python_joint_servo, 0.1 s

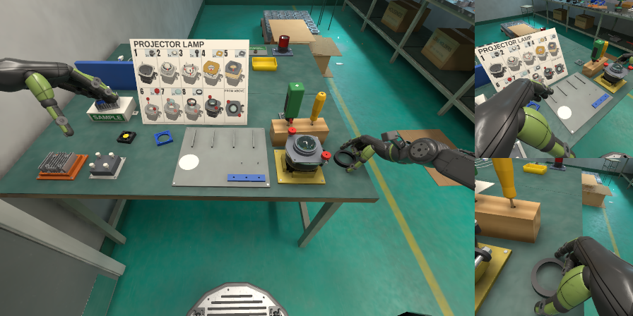R joints 56 70 -78 81 106 -25 12, 539 -382 7, 7 49 -87, 99 -15 0, 58, tips 15 -3 124, 15 96 126, 6 44 74, -10 40 66, -21 39 60. L joints 53 71 -26 100 111 -79 17, 440 292 288, -21 -53 -82, -93 36 1, 96, tips 15 12 123, 21 -106 124, 4 -106 125, -13 -107 122, -28 -104 102. Torso joints 398. Base. Head -1 51. Camera 98 -1 554, 63 -1 -78, -2 -100 0
right.servo_j([0.982, 1.217, -1.369, 1.408, 1.846, -0.434, 0.209])
right.gripper.move(0.058)
right.move_thumb(0.015, -0.003, 0.124)
right.move_index(0.015, 0.096, 0.126)
right.move_middle(0.006, 0.044, 0.074)
right.move_ring(-0.010, 0.040, 0.066)
right.move_little(-0.021, 0.039, 0.060)
left.servo_j([0.931, 1.234, -0.452, 1.742, 1.933, -1.387, 0.293])
left.gripper.move(0.096)
left.move_thumb(0.015, 0.012, 0.123)
left.move_index(0.021, -0.106, 0.124)
left.move_middle(0.004, -0.106, 0.125)
left.move_ring(-0.013, -0.107, 0.122)
left.move_little(-0.028, -0.104, 0.102)
torso.move(0.398)
base.move(0.000, 0.000, 0.000)
head.move(-0.015, 0.887)

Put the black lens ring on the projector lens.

right.servo_j([0.983, 1.218, -1.369, 1.409, 1.845, -0.434, 0.211])
right.gripper.move(0.051)
right.move_thumb(0.015, 0.002, 0.124)
right.move_index(0.015, 0.092, 0.126)
right.move_ring(-0.010, 0.040, 0.065)
